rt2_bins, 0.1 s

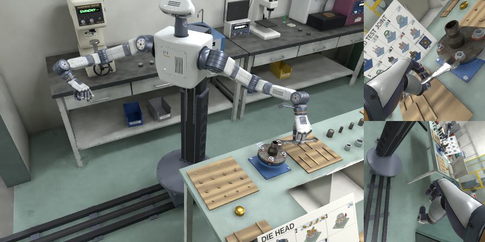R 439 -421 993, 24 9 -97, -36 93 0, 22, tips 16 21 107, 17 72 108, 7 44 74, -10 40 66, -22 39 60. L 45 696 907, 0 0 -100, -81 -59 0, 15, tips 16 -33 124, 23 -63 125, 6 -62 125, -10 -43 56, -22 -42 51. Base. Camera 1307 775 1906, -67 -42 -61, -52 85 -1

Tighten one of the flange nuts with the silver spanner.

0 128 128 128 128 128 128 196 128 128 128 128 128 128 128 128 128 128 128 128 128 128 128 128 128 128 128 128 128 255 128 128 128 128 128 128 128 128 128 128 128 128 128 128 128 128 128 128
